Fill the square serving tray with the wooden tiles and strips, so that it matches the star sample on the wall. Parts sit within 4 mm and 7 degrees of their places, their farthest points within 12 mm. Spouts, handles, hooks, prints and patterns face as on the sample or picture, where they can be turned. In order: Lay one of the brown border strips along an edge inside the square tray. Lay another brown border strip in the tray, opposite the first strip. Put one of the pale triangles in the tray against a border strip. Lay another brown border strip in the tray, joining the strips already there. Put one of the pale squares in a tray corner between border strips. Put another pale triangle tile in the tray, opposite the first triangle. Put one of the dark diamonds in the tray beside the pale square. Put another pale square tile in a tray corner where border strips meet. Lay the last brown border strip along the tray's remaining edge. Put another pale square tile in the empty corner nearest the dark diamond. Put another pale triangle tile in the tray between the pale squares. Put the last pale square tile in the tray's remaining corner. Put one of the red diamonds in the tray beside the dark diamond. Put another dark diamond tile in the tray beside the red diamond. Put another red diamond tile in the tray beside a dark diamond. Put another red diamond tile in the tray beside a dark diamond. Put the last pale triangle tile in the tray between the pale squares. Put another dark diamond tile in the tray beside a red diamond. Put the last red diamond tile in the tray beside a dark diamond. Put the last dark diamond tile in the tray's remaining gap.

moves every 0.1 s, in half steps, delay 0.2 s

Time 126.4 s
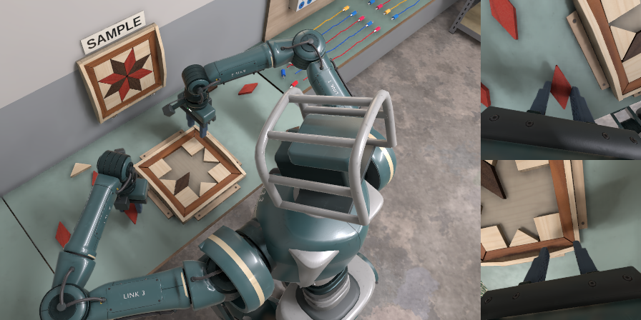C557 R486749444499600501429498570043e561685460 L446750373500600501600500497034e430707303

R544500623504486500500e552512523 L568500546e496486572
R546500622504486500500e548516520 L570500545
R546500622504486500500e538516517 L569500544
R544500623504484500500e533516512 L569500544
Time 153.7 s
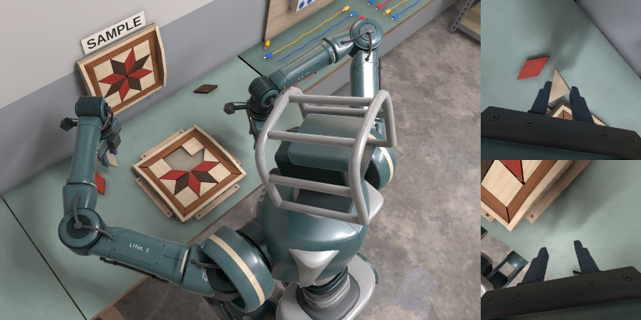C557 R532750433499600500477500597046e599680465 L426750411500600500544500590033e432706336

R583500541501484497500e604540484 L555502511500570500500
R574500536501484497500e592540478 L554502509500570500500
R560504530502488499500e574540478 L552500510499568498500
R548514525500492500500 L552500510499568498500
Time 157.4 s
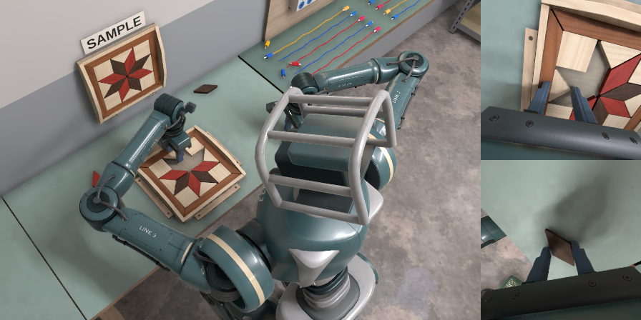C557 R558761446500600500460500592034e632699459 L468758421500600500568500426039e438711352

hold
R500492500500500500492 L500492500
R500478500e499498498 L500478500e500482500
R492464497e494482501 L495464498500496500500
R480458492500498500500e477470507 L486458494500492500500
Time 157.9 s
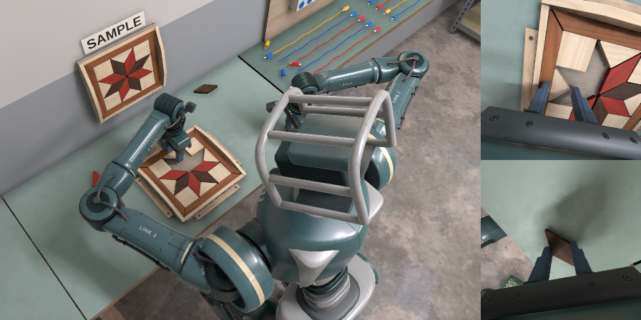C557 R558759446500600500460500592033e632699459 L468756421500600500568500426039e438709352

R460462487500494500500e456454515 L470466486500486500507
R439472477500492500500 L456484480500478500500
R419484472500490500500 L442496473500470500500
R402494464500486500500 L428500469500464500500
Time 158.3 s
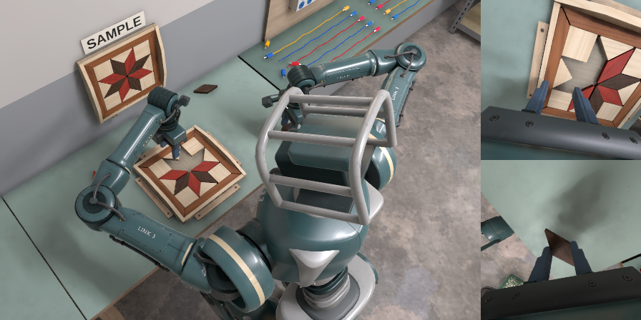C557 R550751443499600500457500590033e623690462 L462750418500600500575500433046e436706349

R392498458498486501500 L422500465500462500500
R388500456498486501500e363462504 L419500464500460500500
R388500456498486501500e367470493 L419500463500458500500
R387502458501484502500e374482485 L421500464500460500500
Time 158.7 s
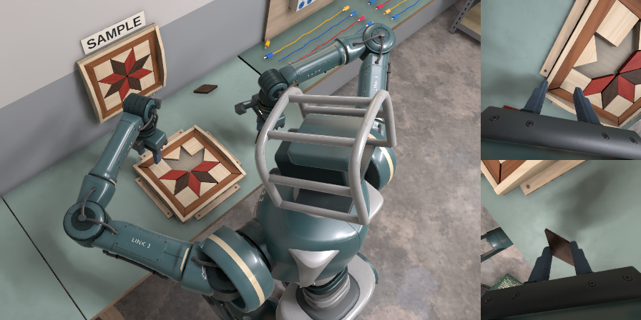C557 R529750435500600500449500586033e596681465 L447750411500600500590500456046e432706338

R388500460501484502500e379492478 L421500464500460500500
R388500460501486502500e385498471 L419500464500460500500
R393500462498488501500e396504467 L424500464501462502500
R406500464498488501500 L433500469501466502500
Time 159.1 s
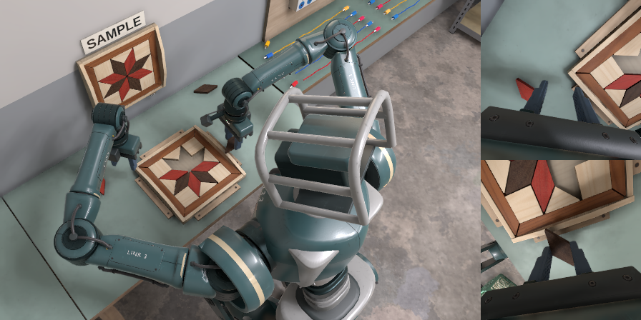C557 R505750427500600500440500580033e570678461 L430750403501600501599499484046e430707329

R421504472501490502500 L445504476500472500500
R438510480501492502500 L457512481500478500500
R457518486501494502500 L470520486500484500500
R473520491 L480522492500490500500
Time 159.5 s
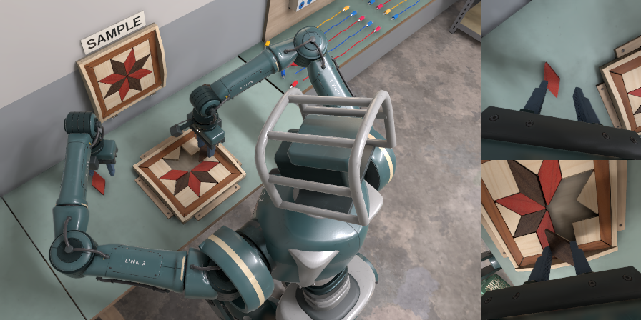C557 R487751420500600500434500575033e553681454 L417751397500600501600500506046e430707324

R487518496500498500500 L491518496
L497510499498498501500
L500502500
hold
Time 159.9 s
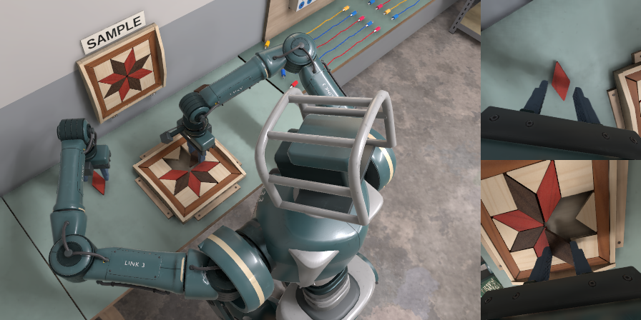C557 R485754419500600500433500574033e549683452 L415755396500600500599500510046e429709323

hold
R500506500 L500510500
R500510500 L500522500
R500514500 L500526500
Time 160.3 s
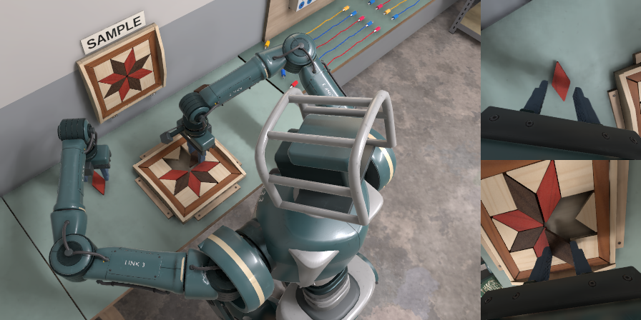C557 R485754419500600500433500574033e549683452 L415755396500600500600500510046e429709323

R500512500 L500522500
R500512500 L500516500
R500510500 L500510500
R501506502 L500504500
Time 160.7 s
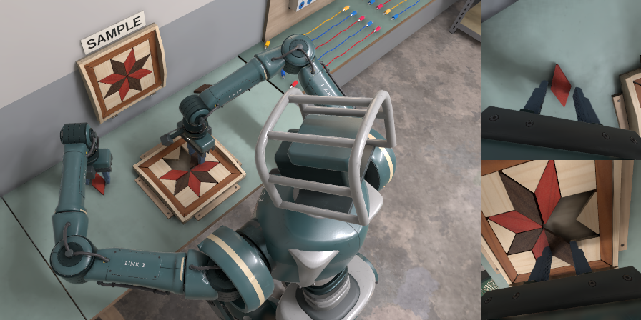C557 R485757419500600500433500574033e549684453 L415760396500600500600500510046e429711323

R502504504
hold
hold
hold
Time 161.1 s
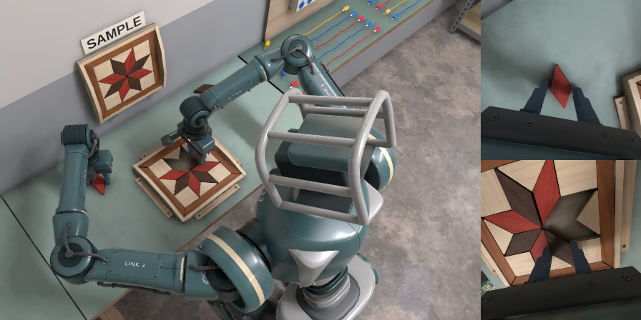C557 R485758420500600500433500574033e549685453 L415760396500600500600500510046e429711323

R500498500500500500510 L500500500500500500481
R500498500500500500506
hold
hold
hold
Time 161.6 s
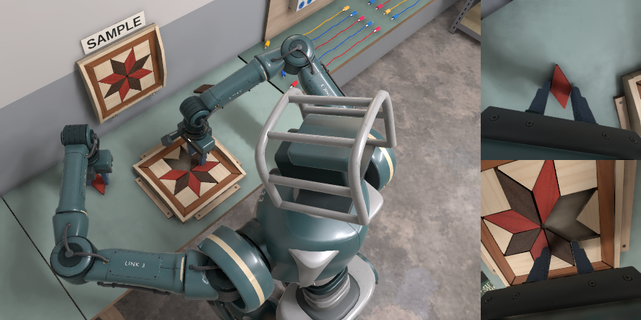C557 R485758420500600500433500574039e549685453 L415760396500600500600500510034e429711323

L500500500500500500492
R500494500 L500492500
R500480500 L500478500
R500466509 L506464504
R501458524 L519458506500502500500
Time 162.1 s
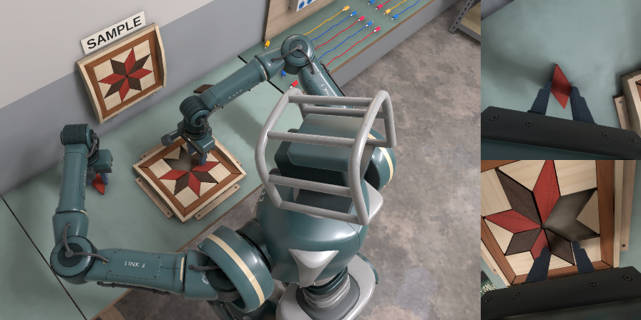C557 R485755420500600500433500574039e549684453 L415757396500600500599500510034e429710323

R503466546500500500504 L538462514500504500500
R504482570 L560470521500504500500
R505496594 L580484529500506500500
R507502615 L597494536500506500500
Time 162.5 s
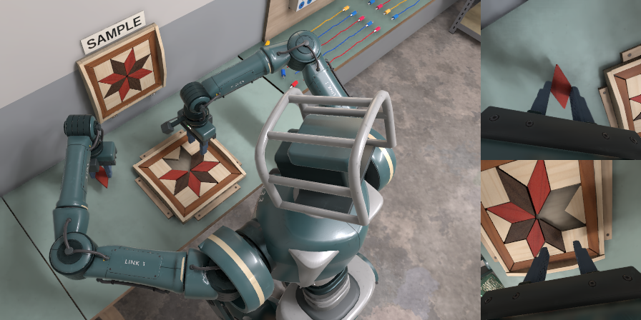C557 R485749428500600500433500574043e554682455 L423751399500600501600500508034e430708325

R507502626e535514525 L607498538500506500500e508492543
R508500628501498502500e530514520 L609500539499508498500e510490551
R507498629e522516516 L609500539499508498500
R507500629 L610500541500508500500
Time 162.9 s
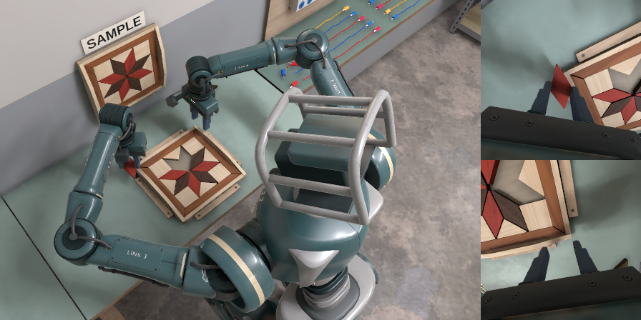C557 R487749456499600500432500574043e561686460 L447750408500600500600500502034e431706334

R507502622 L604500537500506500500
R507502608 L593500534502506499500
R505506589 L574504528501506497500
R501512569500498500500 L558510522
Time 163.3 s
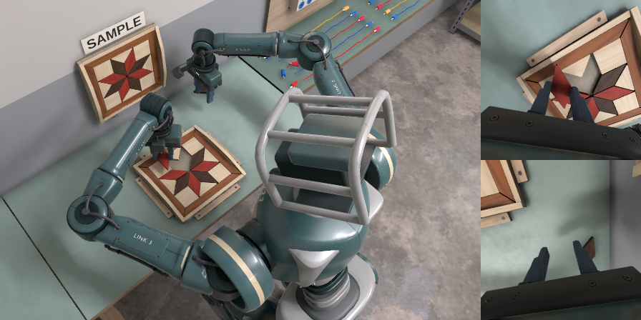C557 R489749481499600500432499574043e562691462 L467750416500600500600500497034e436705347

R501520547 L541516515500502500500
R501522529 L527520509500502500500
R502516517 L513516504
R499508507 L504510503
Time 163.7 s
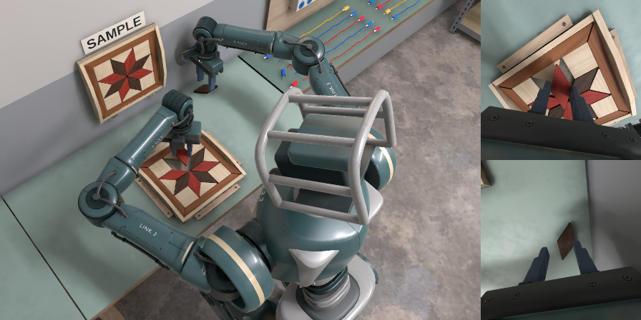C557 R489753489499600500432500573043e560695462 L475753418500600500600500496034e439707353

hold
hold
hold
R500510500 L500506500
R500520500 L500512500
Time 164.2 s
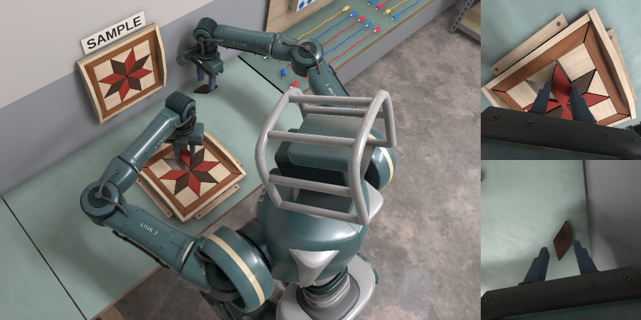C557 R489754490499600500432499573043e559696462 L475754419500600500600500496034e439707354

R500526500 L500516500
R500522500 L500514500
R500516500 L500510500
R500510500 L500508500
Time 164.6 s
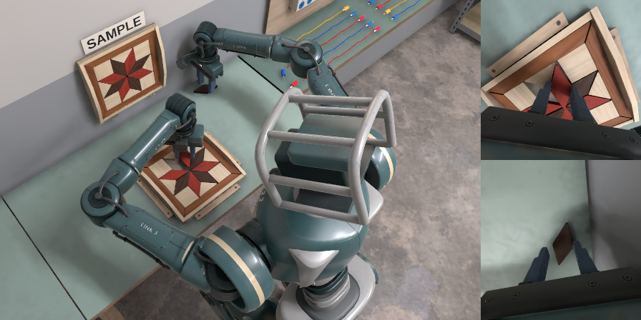C557 R489758490499600500432499573043e559698463 L475757419500600500600500496034e439709354

L500506500
R500502500 L501504502
hold
hold
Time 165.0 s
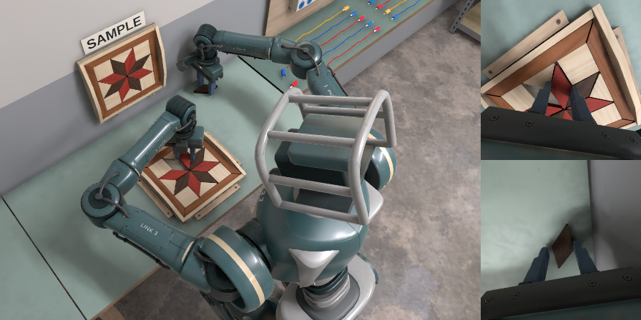C557 R489760490499600500432499573043e559698463 L475758419500600500600500496034e439709354

hold
R500500500500500500483 L500500500500500500510
L500500500500500500506
hold
hold
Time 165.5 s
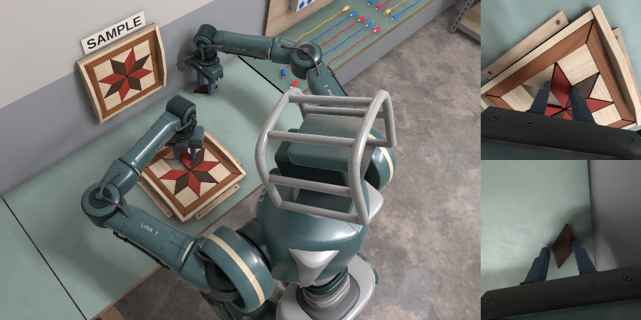C557 R489760490499600500432499573034e559698463 L475758419500600500600500496043e439709354

hold
R500500500500500500492
R500492500 L500492500
R500478500 L500478500
R500464491500502500500 L496466496
R498456474500506500500 L487460488
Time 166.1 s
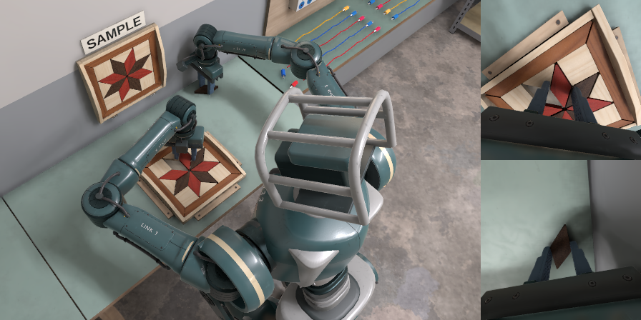C557 R489758490499600500432499573033e559697463 L475756419500600500600500496040e439708354

R495460451500512500500 L474466475500500500531
R493470428500520500500 L463482463
R490484404500526500500e508464494 L451496451
R484492385500530500500 L441502440
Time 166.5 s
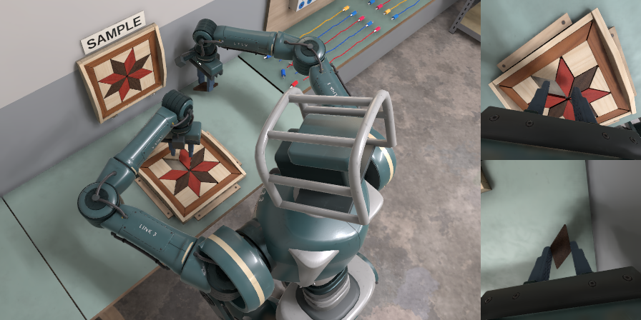C557 R489750481499600500438499578033e561692462 L471750414500600500600500496050e436706349

R481498373499534498500 L435494434
R476500373499536498500 L433482433
R475500378500536500500 L433472433
R470500383498536501500 L433466433
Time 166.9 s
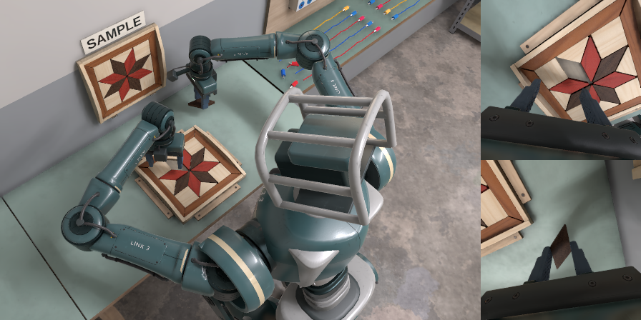C557 R484749456500600501458499591033e559686459 L458748401500600501600500496071e431706332

R468500386498536501500 L434464435
R465502390498536501500 L434464435
R465500399500534500500 L436466436
R465500412500530500500e449486452 L444470443
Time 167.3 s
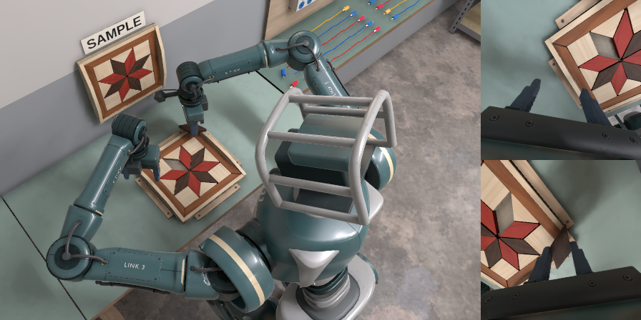C557 R479750435499600500479500598033e549682452 L446742389501600501600499496071e429705316

R469504429500526500500e457488454 L454474454
R476512447500520500500 L464480464
R482518464498514501500 L474486475
R487520478498508501500 L483492484
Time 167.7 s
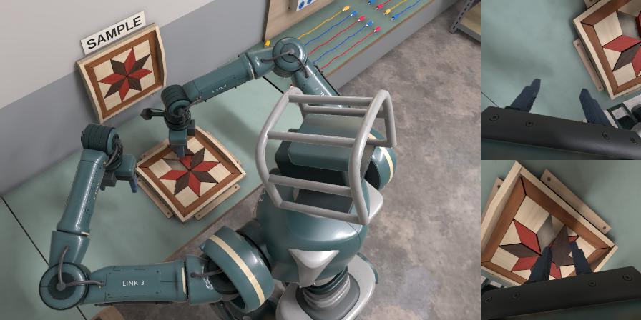C557 R472750418500600501500499600033e540681443 L435736378501600501600499496071e430704306

R494516487500504500500 L492496493
R497510495 L496498497
R500502500
hold
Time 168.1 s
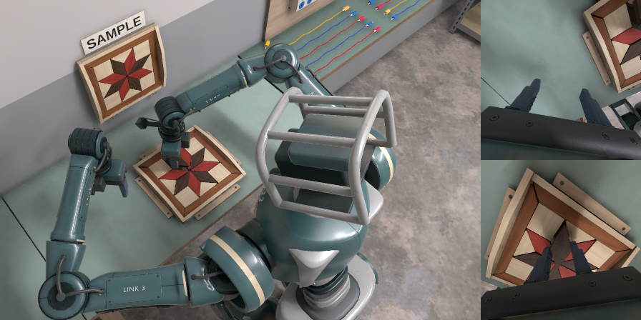C557 R469754414500600500505500600033e537682441 L432734375501600501600499496071e430704304

hold
hold
R500506500500502500500
R498512501
R500514500
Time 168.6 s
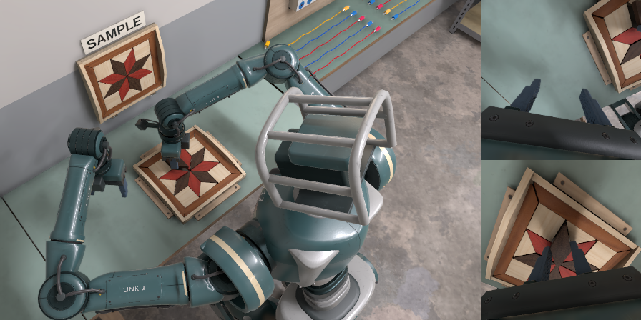C557 R470754414500600500505500600033e537682441 L432734375500600500600500496071e430704304

R500512500
R500510500
R500510500
R498508501
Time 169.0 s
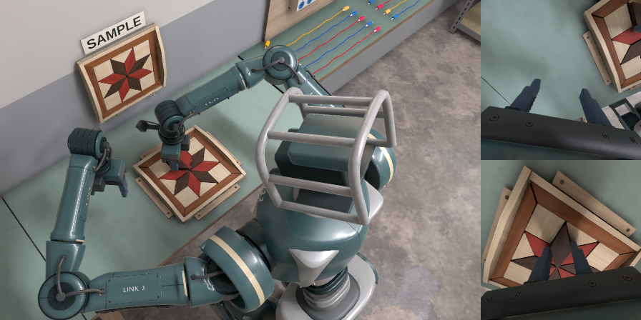C557 R469757414500600500506500600033e537684441 L432734375500600500600500496071e430704304

hold
hold
hold
R500500500500498500510
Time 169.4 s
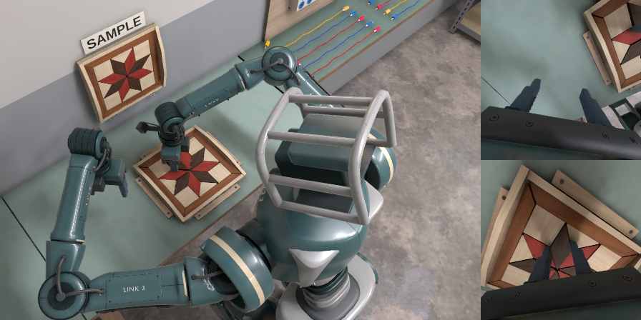C557 R469758414500600500506500600033e536684441 L432734375500600500600500496071e430704304

R500500500500498500506
hold
hold
hold
hold
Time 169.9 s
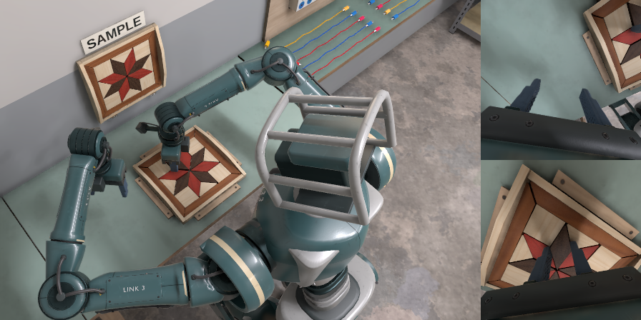C557 R469758414500600500505500600036e536684441 L432734375500600500600500496071e430704304

R500492500
R500478500
R497464499
R496460496
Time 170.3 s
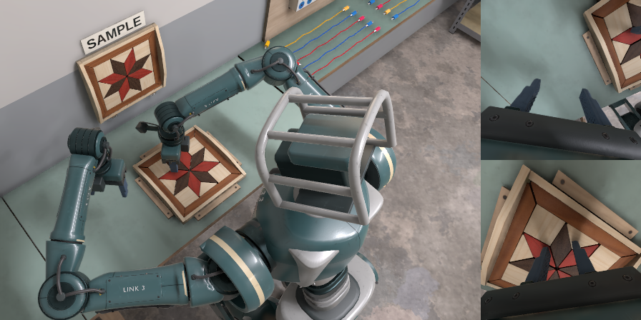C557 R469755414500600501505500600039e537683441 L432734375500600500600500496071e430704304

R492454493500500500540
R487446491500500500540
R483430488500500500540
R482412487500500500540
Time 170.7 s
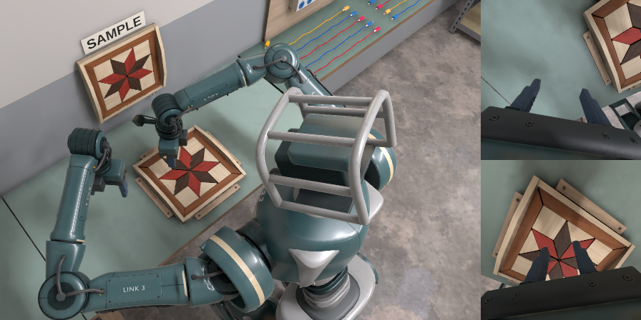C557 R467744412500600500505500600055e537680439 L432734375500600500600500496071e430704304

R485410488500500500540
R488422490500500500540
R490446494500500500532
R494466496
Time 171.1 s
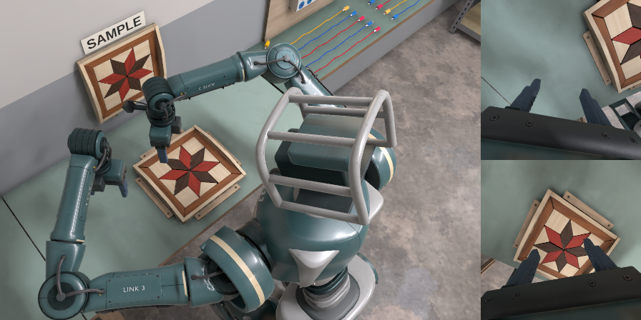C557 R464727410499600500505500600091e536674434 L432734375500600500600500496071e430704304

R496484497
hold
hold
hold
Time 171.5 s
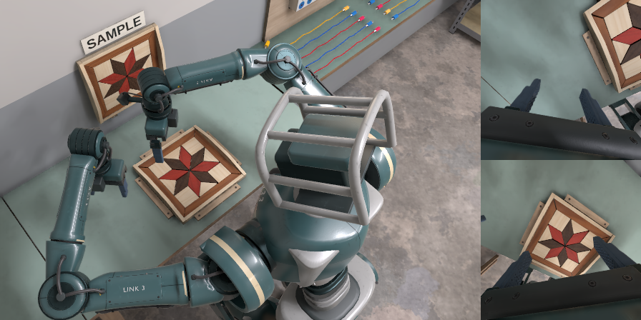C557 R464724409499600500505500600110e535673432 L432734375500600500600500496071e430704304

hold
R500500500
hold
hold
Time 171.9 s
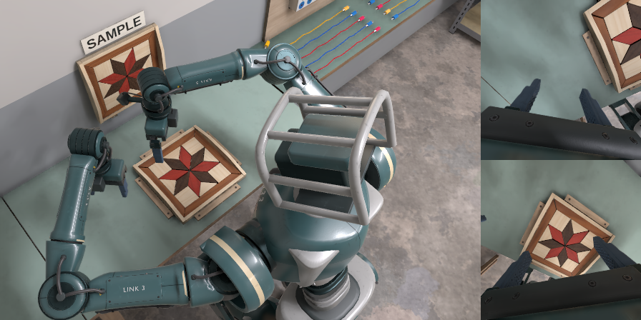C557 R464724409499600500505500600110e535673432 L432734375500600500600500496071e430704304

hold
hold
hold
hold
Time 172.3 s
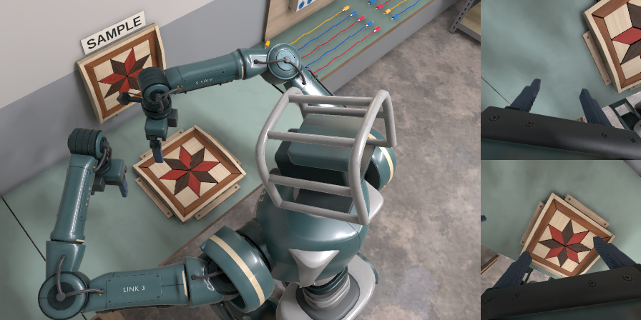C557 R464724409499600500505500600110e535673432 L432734375500600500600500496071e430704304

done
